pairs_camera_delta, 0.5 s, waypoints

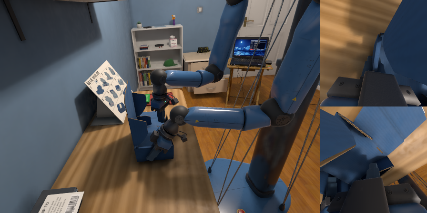R 7 66 867, 6 86 50, 51 -46 73, 0. L -40 205 721, -50 77 39, -8 -49 87, 13. Base. Camera 565, -7 -86 -50

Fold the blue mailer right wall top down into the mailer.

R: position x=+30 y=-68 z=+55 rotation rx=-9.3 ry=+9.9 rz=+35.7 | L: position x=+0 y=+3 z=+0 rotation rx=+2.4 ry=-0.8 rz=+0.3 grip=-13 | base forward=+0 left=+0 turn_left=+0.0
